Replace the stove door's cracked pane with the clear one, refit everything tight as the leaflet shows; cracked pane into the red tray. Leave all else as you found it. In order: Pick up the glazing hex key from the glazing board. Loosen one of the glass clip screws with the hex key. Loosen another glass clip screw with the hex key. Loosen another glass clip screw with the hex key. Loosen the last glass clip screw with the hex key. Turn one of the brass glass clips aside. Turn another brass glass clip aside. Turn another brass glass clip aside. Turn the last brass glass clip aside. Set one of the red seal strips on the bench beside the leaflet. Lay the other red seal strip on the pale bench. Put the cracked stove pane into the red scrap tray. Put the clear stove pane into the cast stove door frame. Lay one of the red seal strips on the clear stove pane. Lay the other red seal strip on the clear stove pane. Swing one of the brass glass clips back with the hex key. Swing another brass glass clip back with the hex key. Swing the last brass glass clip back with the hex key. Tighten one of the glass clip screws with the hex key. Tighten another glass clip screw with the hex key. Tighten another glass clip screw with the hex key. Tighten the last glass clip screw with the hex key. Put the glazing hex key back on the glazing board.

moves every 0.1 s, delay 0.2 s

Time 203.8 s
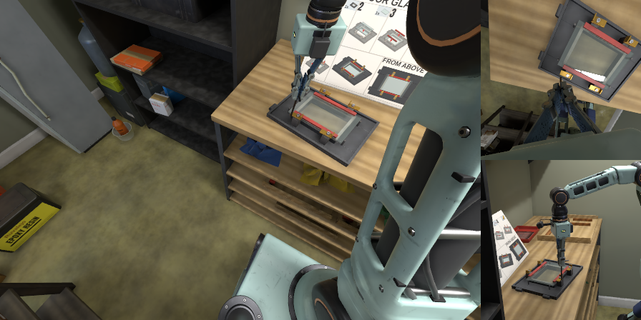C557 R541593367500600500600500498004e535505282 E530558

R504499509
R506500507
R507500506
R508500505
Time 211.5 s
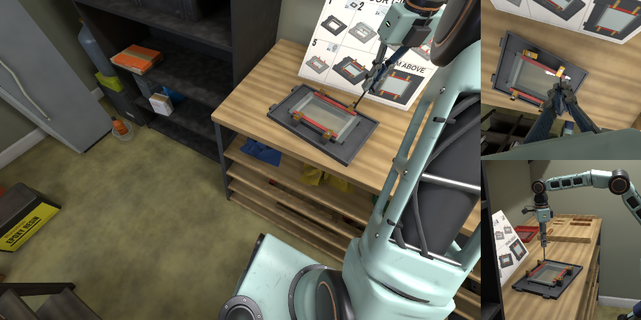C557 R593587374500600500600500497004e553515297 E530558

R478501538502500500500
R479500538
R481501535502500500500
R488508522
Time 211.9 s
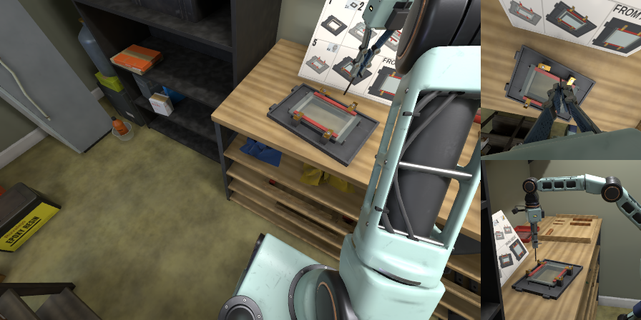C557 R585586389500600502600500497004e553526308 E530558

R495513508
R500509501
hold
hold
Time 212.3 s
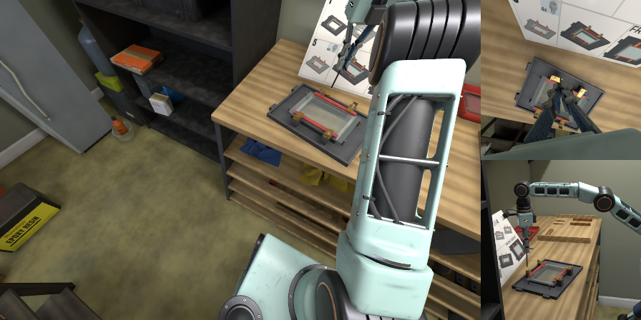C557 R581590397501600503600499497004e553531312 E530558

R501506500
R501512499e494498499
R500509496
R499502492
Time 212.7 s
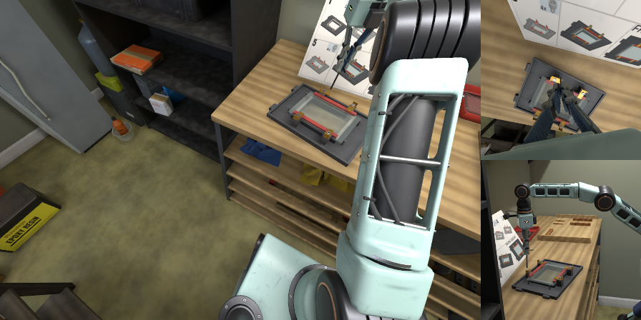C557 R581592397500600503600500497004e552531312 E530558

R498499490
R497500490
R495500492
R493500493
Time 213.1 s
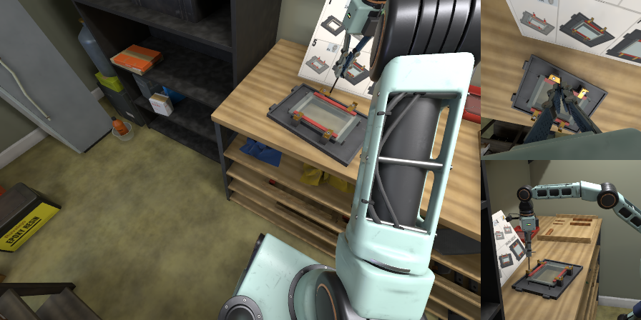C557 R580594394500600503600500497004e550526309 E530558

R492500495
R491500496
R490499498
R490499499
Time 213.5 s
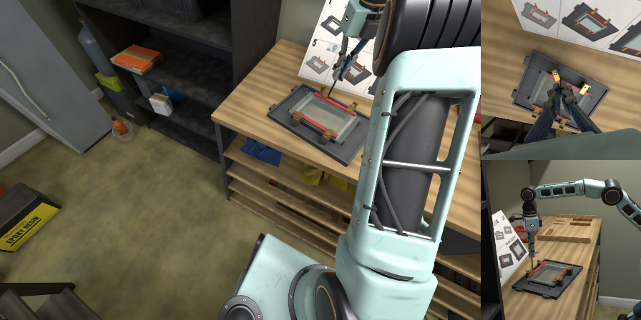C557 R577594391501600503600499497004e547523306 E530558

R493500501
hold
R499500500
hold
